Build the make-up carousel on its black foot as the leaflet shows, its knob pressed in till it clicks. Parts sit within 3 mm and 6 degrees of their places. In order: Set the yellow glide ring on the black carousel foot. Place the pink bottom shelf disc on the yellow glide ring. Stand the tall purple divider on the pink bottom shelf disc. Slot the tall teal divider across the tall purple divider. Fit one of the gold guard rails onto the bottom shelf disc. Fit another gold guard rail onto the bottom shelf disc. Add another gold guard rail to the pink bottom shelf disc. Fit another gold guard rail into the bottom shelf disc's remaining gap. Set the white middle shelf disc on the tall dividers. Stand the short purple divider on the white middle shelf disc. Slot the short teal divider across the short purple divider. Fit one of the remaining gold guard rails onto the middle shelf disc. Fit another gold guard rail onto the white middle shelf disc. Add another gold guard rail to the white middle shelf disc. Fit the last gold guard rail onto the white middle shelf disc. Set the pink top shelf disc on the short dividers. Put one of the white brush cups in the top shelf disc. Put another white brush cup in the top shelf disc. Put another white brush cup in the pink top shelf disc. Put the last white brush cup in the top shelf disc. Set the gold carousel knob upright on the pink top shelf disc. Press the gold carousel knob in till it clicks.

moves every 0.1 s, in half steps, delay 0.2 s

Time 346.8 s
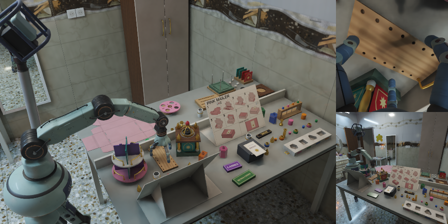C533 R483804589503600495457506590131t500427647i563537647m436537647e412699562

R488500521492500498500
R490502522492498498500
R494502515495500497500
R496502507497500498500
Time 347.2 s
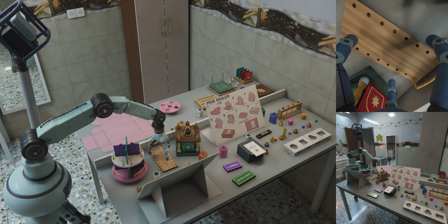C533 R480804593506599488457513589133t500425647i564537647m436537646e409699566

hold
hold
R501502498
R500512500502500501500
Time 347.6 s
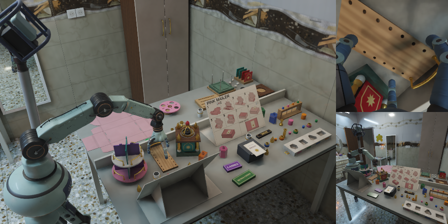C533 R479804595507599485457517589133t500425647i564537647m436537646e409700569

R498524499
R500528500
R500524500
R500514500
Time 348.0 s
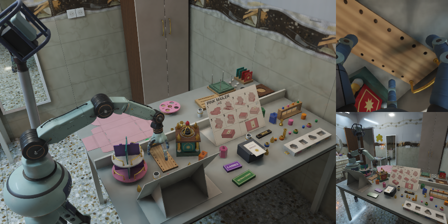C533 R479808595507599486457516589133t500425647i564537647m436537646e409701569

hold
hold
Rt500507500i495497500m506497500
Ri498499501m503499501
Rt500508501i490494502m510494502
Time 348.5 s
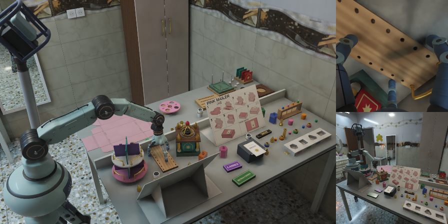C533 R479810595507599486457516589133t500425647i564537647m436537646e410704569

Rt500506500i496498500m504497500
Rt500500499i498499499m502498499
Rt500499499i503502499m497502499
Rt500500499
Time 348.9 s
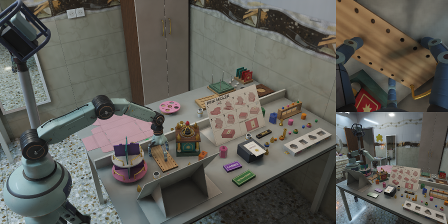C533 R479810595507599486457516589115t500435647i557533647m443533647e410704569

Rt500503500
Rt500505501i491495501m509495501
Rt500502500i496498500m504498500
Ri497498500m503498500
Rt500502501i495497501m506497501
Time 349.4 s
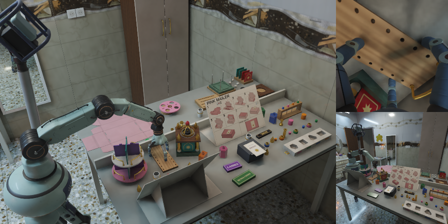C533 R479810595507599486457516589113t500437647i557533647m443533647e410704569

Rt500510501i485491501m515492501
Rt500517500i476486500m524487500
hold
Rt500506500i479492500m521492500
Rt500485500i501505499m499505499
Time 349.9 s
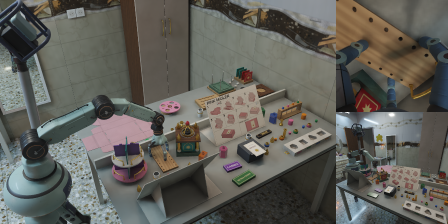C533 R479810595507599486457516589102t500447648i556528647m445528647e410704569

Ri499509499
Ri499509499m500506499
Rt500496499i498506499m502506499
Ri497504499m503505499
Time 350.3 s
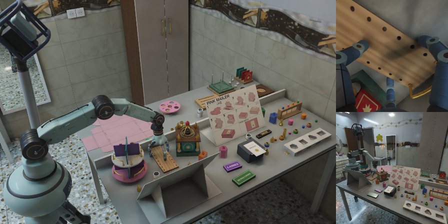C533 R479810595507599486457516589108t500441647i557529647m443529647e410704569

Rm504504500
Ri497501500m504502500
R501500498
R503500495i496499501m504499501
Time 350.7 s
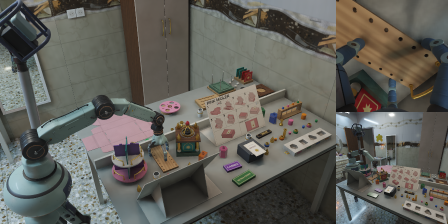C533 R479810595507599486457516589114t500438647i556534646m443534646e410704569

R502500492i496498501m505498501
R503500490i495497501m505497501
R506500490i495496501m506496501
R506500490i494496501m506496501
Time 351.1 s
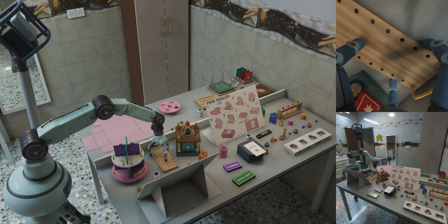C533 R480810594507599486457516589115t500437647i556535646m443536646e410703568

R504500489i494496501m506496501
R504500489i494496501m506496501
R506500490i493496501
R506500490m507496501
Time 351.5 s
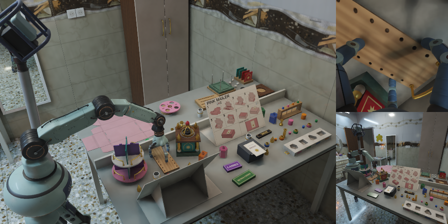C533 R481810592507599486457516589113t500437647i556533646m444533646e411703567

hold
Ri493497501
Ri492497501m508497501
hold
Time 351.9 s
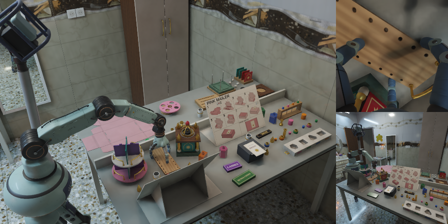C533 R482810590507599486457516589112t500437647i556531646m444532646e411703566

Rt500494500i497501501m503500502
Rt500492500i500503502m500502502
Rt500493500i501503502m499503502
Ri501503501m499503501
Ri502502500m499503500
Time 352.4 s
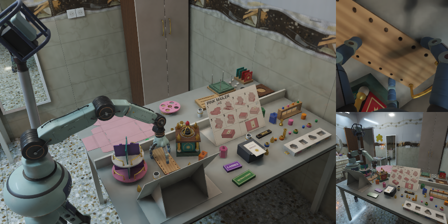C533 R482810590507599486457516589118t500431647i557533648m443533648e411703566

Ri503501499m497501499
hold
Ri503500499m497500499
hold
Rm499500499
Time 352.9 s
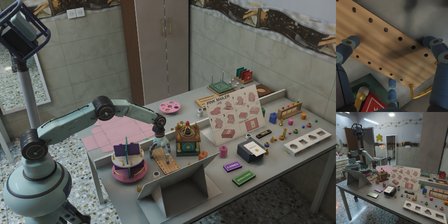C533 R482810590507599486457516589125t500429647i561535647m439535647e411703566

hold
R500496500
R500474500
R500446500502500501500t500505500i497499500m504498500
R500414500t500513500i490495500m511494500
R501390498502502501500
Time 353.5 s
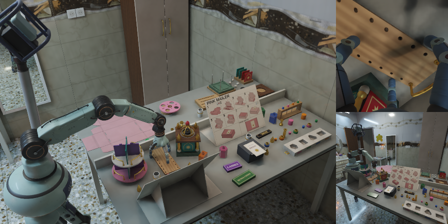C533 R482808590507599486457516589126t500429647i562535647m439535647e411702566

R500376500503500502500i491495500m510494500
R497370505505500503500t500504500i491494500m511494500
R483394534509500505500t500503500i491494500m511494500
R469426568510500506500t500505500i490494500m510494500
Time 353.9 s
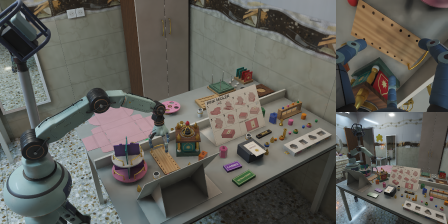C533 R482785590506599488457514589102t500441647i552530647m449529647e406688563

R463476582512500507500t500508500i490495500m510494500
R465520579512498507500t500509500i490494500m510494500
R478552552509500505500t500508500i489494500m510494500
R489564524505500503500t500511500i489494500m510494500
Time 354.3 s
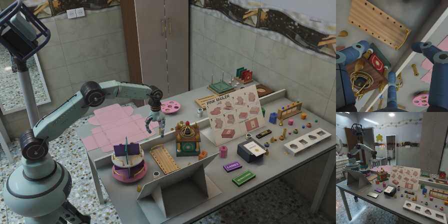C533 R476769602503600495456505590080t500447647i541523647m462522647e401681565

R496560507t500512500i489494500m511494500
R500546500502500501500t500512500i489493500m511494500
R499526497t500512500i489493500m511494500
R500510500t500512500i490494500m505497500
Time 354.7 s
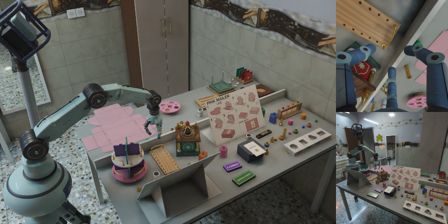C533 R472781610500600500456500590052t500460647i528516647m474515647e403687569

Rt500512500i494497499m505497500
R500500500t500507500m502499499
Rt500504498i492496497m508495497
Rt500505500i499499500m501499500
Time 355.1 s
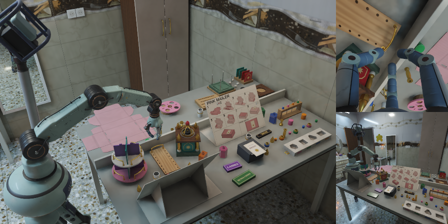C533 R472785610500600500456500590026t500476647i517509647m483510647e404688569

Rt500505499i495497498m505497498
Rt500510496i490494494m510494494
Rt500501501i502501501m498501501
Rt500498502
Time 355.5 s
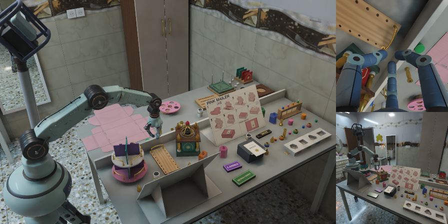C533 R472785610500600500456500590015t500482646i513507646m487507646e404688569

hold
hold
R500520500
R500540500
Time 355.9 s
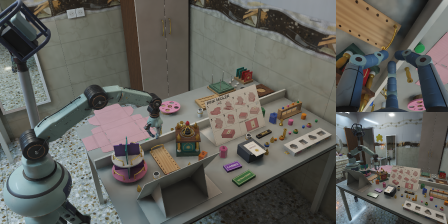C533 R472784610500600500456500590016t500483647i513507646m486508646e404688569

R501552498
R501556498
R500552500
R500542500
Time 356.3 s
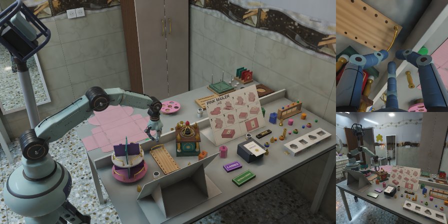C533 R472792610500600500456500590017t500483647i514508646m486508646e405692570

R501532498
R501524498
R501514498
R500504500
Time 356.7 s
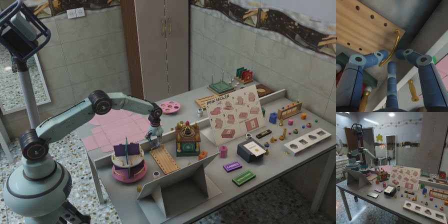C533 R472802609500600500456500590017t500483647i514508646m486508646e407698571

hold
hold
Rt500505500i496498500m504498500
hold
Rt500506500i495498500m504498500
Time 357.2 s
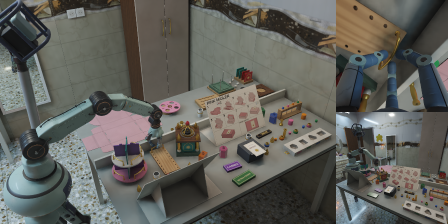C533 R472803609500600500456500590017t500483647i514508647m486508646e407699571

Rt500501500i495497500m505497500
Ri500499500
Rm505496499
Rm506496499
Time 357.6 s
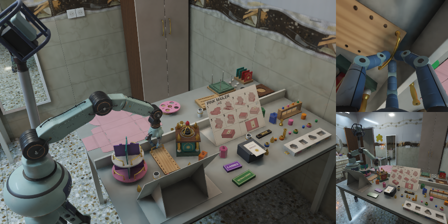C533 R472803609500600500456500590009t500487647i510507647m489507647e407699571

Rt500505498i496497498m504497498
Rt500508497i491495496m507495495
Rt500511495i487493493m510493492
Ri490493494
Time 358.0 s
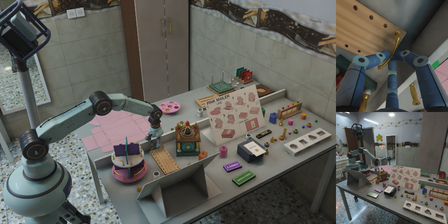C533 R473803609500600500456500590007t500486647i510506647m493505648e407699571

Rt500510495
Ri492494495m509493494
hold
hold
R500472500
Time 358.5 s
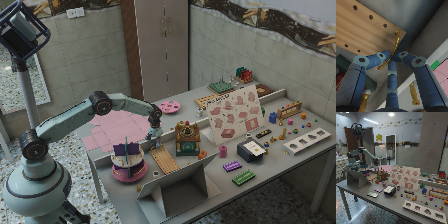C533 R472803609500600500456500590003t500488647i507505646m494505646e407699571

R500442500
R500412500
R498396499500498500500i493493495m508492494
R497384498500496500500
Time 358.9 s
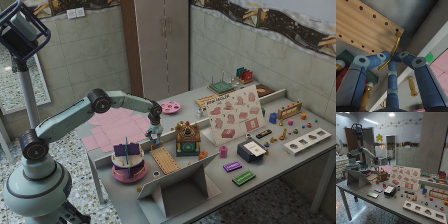C533 R472795609500600500456500590003t500488647i507505646m494505646e406695570

R491378495498494499500
R475378488498490499500
R455384477498488499500
R444392469498488499500
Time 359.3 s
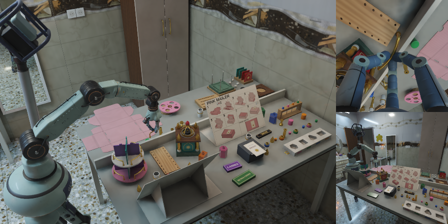C533 R471769608501600500452501588003t500488647i507505646m494505646e400681567

R434402466498488499500
R419418457496484500500
R406444450496482500500
R398470445496480500500t499511495m507492495
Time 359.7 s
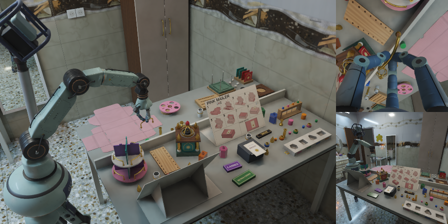C533 R458746601503600499444503583003t500488647i507505646m494505646e387661559

R392492442496480500500
R399508446496480500500
R414516452496482500500
R428520460496486500500
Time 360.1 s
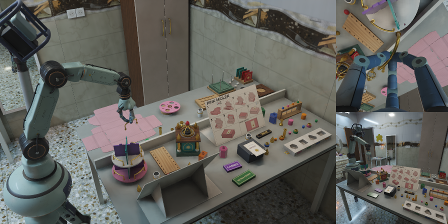C533 R436740588505600497433506574003t500488647i507505646m494505646e368645548

R441522470497490501500
R454520476497492501500
R469516482498494499500
R483508490500496500500t499511494i494493496
